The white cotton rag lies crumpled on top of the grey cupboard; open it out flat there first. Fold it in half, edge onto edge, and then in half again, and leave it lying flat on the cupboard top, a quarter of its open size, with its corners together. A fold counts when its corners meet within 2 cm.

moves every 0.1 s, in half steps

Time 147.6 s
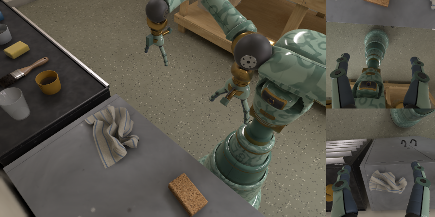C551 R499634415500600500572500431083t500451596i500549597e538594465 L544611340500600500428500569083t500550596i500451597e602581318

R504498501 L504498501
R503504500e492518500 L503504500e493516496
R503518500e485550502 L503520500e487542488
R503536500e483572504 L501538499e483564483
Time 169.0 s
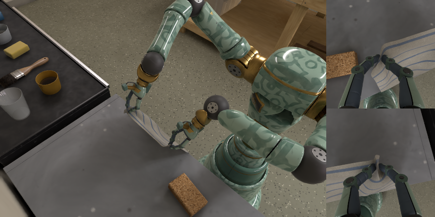C551 R476654370455583466440500580000t500489597i500500597e527596438 L511654337436572475464500593000t500505597i500496598e590623311

R446550438e455522413 L446550438497502506500
R446550440498500502500e454540421 L446548440497502506500
R444550440498502504500e456554427 L446548440499502506500
R444548442498502504500 L446548440499500506500
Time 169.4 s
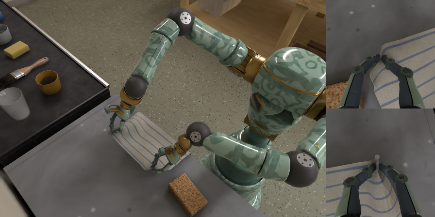C551 R463665357454582466440500580000t500489597i500500597e518603421 L498665324433570475465500594000t500505597i500496598e587632312

R448548444 L448546442497500508500
R455544449498500502500 L454544447497502506500
R461538455 L463538454498502504500
R467532466500500502500 L472532463500500504500
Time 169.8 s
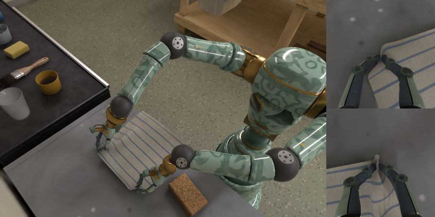C551 R453674346453581465440500580000t500489597i500500597e513615407 L488674313430567474466500594000t500505597i500496598e582639319

R477526475 L479526472500500504500
R486518484 L488518481
R493510491i500486492 L495510487
R498504496t500507497i500494496 L502504496t500495497i500509495
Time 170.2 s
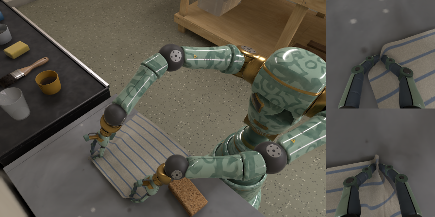C551 R449678343453581465440500580000t500489597i500500597e512622401 L484678309429566474466500594000t500505597i500496598e578643325

Rt500497499i500509500 L506500501t500507499i500494498
Rt500490499i500519499 Lt500515499i500484499
Rt500489500i500521500 Lt500516500i500483499
Ri500515500 Lt500510500
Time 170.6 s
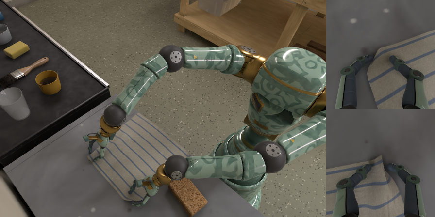C551 R449678342453581465440500580022t500481596i500514597e512623401 L484679309429566474466500594022t500518596i500485597e578643326

Rt500497500i500507500 Li500494500
hold
R506496501 L508496501
R504488500 L506488501500500502500
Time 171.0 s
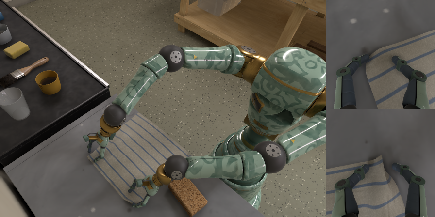C551 R449678342453581465440500580032t500478596i500521597e512622401 L484678309429566474466500594032t500522596i500479597e578643326

R502474498 L504476498498500504500
R502454498502498500500 L506454499
R506438503504494500500t500495500i500505500 L508438501500504498500t500505500i500495500
R511440511512478499500 L515440506501514492500
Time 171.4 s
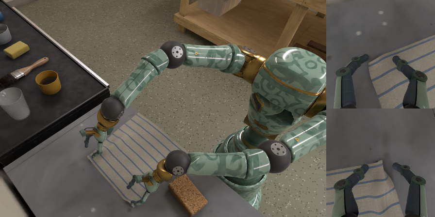C551 R449668342454582465437498578036t500476596i500523597e513619401 L484668308429566476468500595036t500524596i500477597e579639324

R514452520522460498500 L525452511499524488500
R517470528534444498500 L532470516498534484500
R521482532540432498500 L536482518498542482500
R522488535542426499500 L538488520498546482500i500499500
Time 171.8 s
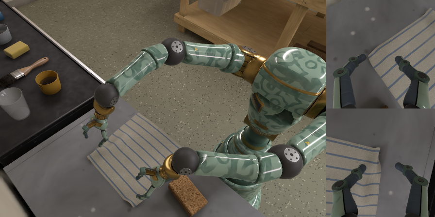C551 R452663348470591471411484542041t500474596i500526597e513618404 L490663312433574493494504600041t500526596i500474597e582635319

R522488535543426497500 L538488520496546481500
R525488533543426497500 L538488520496546481500
R525490533542424499500 L538490520496546479500
R522488535544424499500 L538490520496544479500
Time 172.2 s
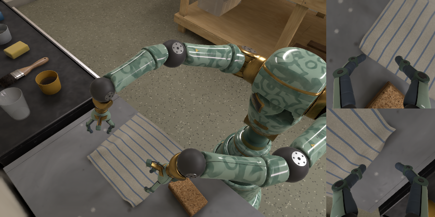C551 R456661356483598488403481483041t500474596i500526597e513618402 L498661316446583512528505596042t500526596i500474597e584633316

R523488533544426499500 L538488522498544482500
R523490533543430497500 L536490520498544482500
R523492531538434498500 L532490518498540484500
R519494524528450497500 L527492515497530488500
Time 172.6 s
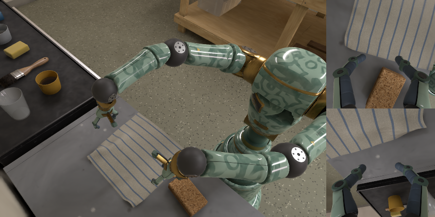C551 R460659362485598510424495435041t500474596i500526597e514616400 L504659320462589524556501583042t500526596i500474597e583631318

R514494516518468498500 L519494510499520492500
R509496507510484499500 L513498506498510496500
R506496503504494500500 L508498503
L506498501500500500500
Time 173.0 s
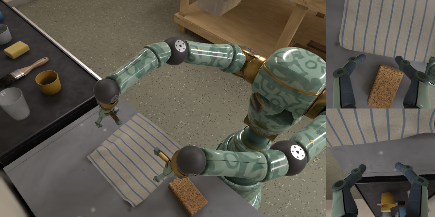C551 R461659364485598515431500427041t500474596i500526597e514615401 L505659321466591526561500579042t500526596i500474597e582630319

hold
L506500501
hold
hold
R506498503 L508498501
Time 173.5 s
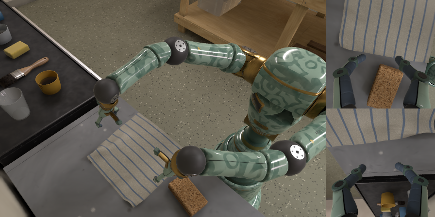C551 R461659364485598514431500428041t500474596i500526597e514615401 L505659321466591526561500579042t500526596i500474597e582630319

R508498503 L508500501
L508500501
hold
hold
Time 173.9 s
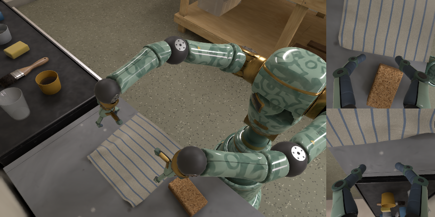C551 R461659364485598514431500427041t500474596i500526597e514615401 L506659321466591526561500579042t500526596i500474597e583631318

R504502502488516497500t500505500i500495500
R502504504475534489500
R501508506462552484500t500505500i500495500
R501510506450568478500t500505500i500495500
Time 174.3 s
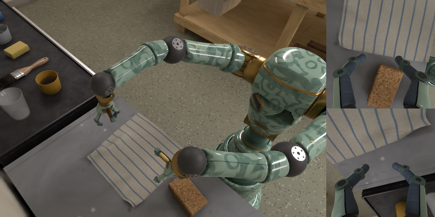C551 R461660364495600496413494451031t500479596i500521597e513617404 L506659321466591526561500579042t500526596i500474597e583631318

R501512508446576478500t500505500i500495500 L506498503
R503514508446576480500t500505500i500495500
R507518509451580491500t500505500i500495500
R509526509460586500500t500505500i500495500
